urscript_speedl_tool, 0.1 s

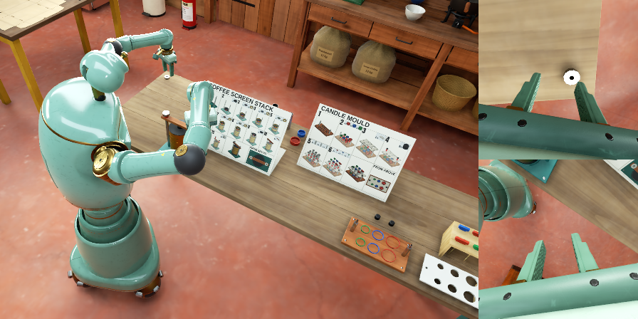R -77 1001 1021, 0 100 0, 96 0 28, 40. L -310 1228 1762, 0 100 0, -67 0 74, 52. Base. Camera 1290, 5 74 67, 100 -7 0

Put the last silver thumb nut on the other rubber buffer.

speedl(in_tool([0.000, 0.000, 0.000, 0.00, 0.00, 0.00]), a=5) # right
rq_move(163) # right
speedl(in_tool([-0.010, 0.065, 0.032, 0.00, -0.01, -0.23]), a=5) # left
rq_move(134) # left
set_base([0.000, 0.000, 0.00])
